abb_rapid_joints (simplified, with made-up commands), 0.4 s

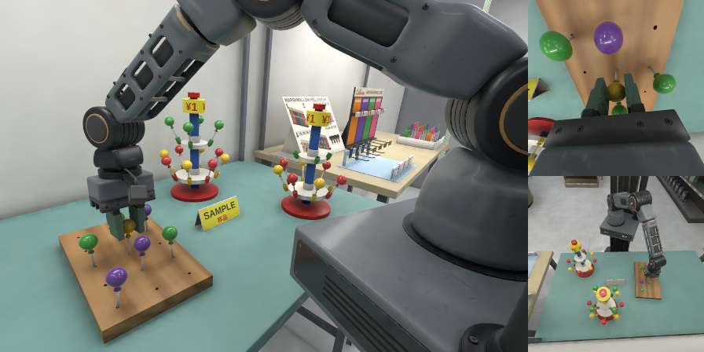R joints -44 60 75 4 50 20, 442 383 81, -9 -1 -100, -35 94 3, 27. Torso joints 536. Base. Camera -72 400 365, 81 -49 -34, -49 -87 7
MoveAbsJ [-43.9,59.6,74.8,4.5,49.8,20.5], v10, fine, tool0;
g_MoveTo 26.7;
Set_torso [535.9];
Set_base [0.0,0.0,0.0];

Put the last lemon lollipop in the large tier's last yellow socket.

MoveAbsJ [-38.9,49.1,87.5,4.4,46.0,14.8], v200, fine, tool0;
g_MoveTo 21.7;
Set_base [0.2,0.0,0.0];
